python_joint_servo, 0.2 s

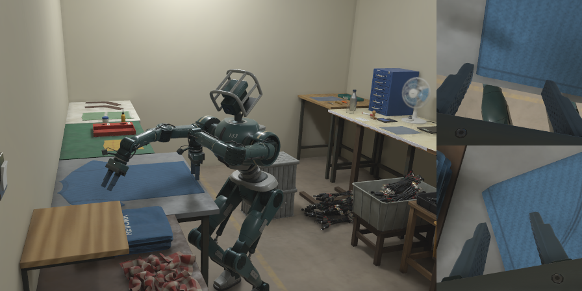R joints 99 2 -103 29 -92 61 -148, 754 -105 904, 57 0 -82, -2 -100 -1, 46. L joints 100 16 -85 114 101 -94 73, 323 -2 885, 1 1 -100, -44 -90 -1, 78. Torso joints 243. Base. Camera 1592 1495 1639, -66 -69 -29, -73 68 2
right.servo_j([1.724, 0.031, -1.797, 0.500, -1.597, 1.064, -2.588])
right.gripper.move(0.046)
left.servo_j([1.741, 0.280, -1.479, 1.997, 1.765, -1.637, 1.270])
left.gripper.move(0.078)
torso.move(0.243)
base.move(0.000, 0.000, 0.000)

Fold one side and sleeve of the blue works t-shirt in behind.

right.servo_j([1.675, 0.010, -1.790, 0.452, -1.593, 1.019, -2.644])
left.servo_j([1.709, 0.298, -1.508, 2.021, 1.723, -1.614, 1.270])
left.gripper.move(0.063)
